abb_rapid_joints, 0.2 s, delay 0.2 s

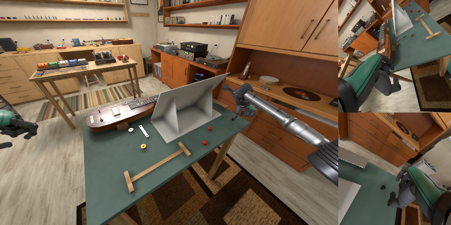R joints 73 40 -60 63 30 -87 84, 655 -408 859, 1 0 -100, 40 -92 0, 23, tips 16 21 106, 17 73 107, 6 44 75, -10 40 66, -22 39 60. L joints 99 111 -81 111 119 -71 -45, 368 452 1005, 0 0 -100, -73 68 0, 13, tips 17 -27 106, 17 -67 108, 6 -43 74, -10 -40 66, -21 -39 59. Torso joints 224. Base. Head 0 30. Camera 156 0 1291, 78 0 -62, 0 -100 0
T_ROB_R: MoveAbsJ [72.8,40.2,-60.2,62.8,30.3,-86.9,84.2], vmax, fine, tool0;
T_ROB_R: g_MoveTo 23.1;
T_ROB_R: Set_thumb [16.2,20.5,106.1];
T_ROB_R: Set_index [16.7,73.5,107.1];
T_ROB_R: Set_middle [6.2,43.7,74.6];
T_ROB_R: Set_ring [-9.8,40.1,66.1];
T_ROB_R: Set_little [-21.5,39.1,59.7];
T_ROB_L: MoveAbsJ [98.8,110.7,-81.2,110.6,118.7,-71.3,-45.1], vmax, fine, tool0;
T_ROB_L: g_MoveTo 12.8;
T_ROB_L: Set_thumb [17.3,-27.3,106.4];
T_ROB_L: Set_index [17.2,-66.9,108.1];
T_ROB_L: Set_middle [6.3,-43.2,73.8];
T_ROB_L: Set_ring [-9.7,-39.9,66.1];
T_ROB_L: Set_little [-21.4,-39.0,59.4];
Set_torso [223.9];
Set_base [0.0,0.0,0.0];
Set_head [0.0,30.0];

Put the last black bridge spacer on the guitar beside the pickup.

T_ROB_R: MoveAbsJ [75.1,31.5,-60.9,48.8,27.3,-84.8,87.3], vmax, fine, tool0;
T_ROB_R: g_MoveTo 23.3;
T_ROB_R: Set_thumb [16.2,20.3,106.2];
T_ROB_R: Set_index [16.7,73.6,107.1];
T_ROB_R: Set_middle [6.2,43.0,74.6];
T_ROB_R: Set_ring [-9.8,40.0,66.1];
T_ROB_R: Set_little [-21.4,39.2,59.7];
T_ROB_L: MoveAbsJ [98.8,110.8,-81.2,110.7,118.7,-71.3,-45.1], vmax, fine, tool0;
T_ROB_L: g_MoveTo 13.0;
T_ROB_L: Set_thumb [17.0,-27.6,106.4];
T_ROB_L: Set_index [17.1,-66.3,107.2];
T_ROB_L: Set_middle [6.3,-43.9,73.2];
T_ROB_L: Set_ring [-9.7,-40.0,66.3];
T_ROB_L: Set_little [-21.2,-39.0,59.9];
Set_base [-0.1,0.1,0.0];
